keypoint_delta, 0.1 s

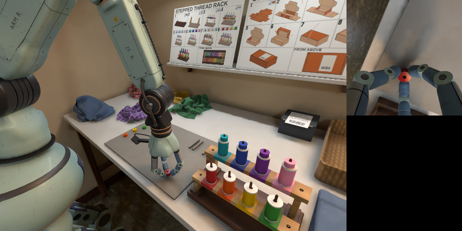R -53 413 411, 0 100 0, 69 0 72, 16, tips 0 -15 147, 13 8 146, -16 9 146. Base. Camera 1228, -4 46 89, 100 8 0

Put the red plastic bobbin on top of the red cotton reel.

R511465493510500512488500489t500508496i490493494m511494494 B500500500
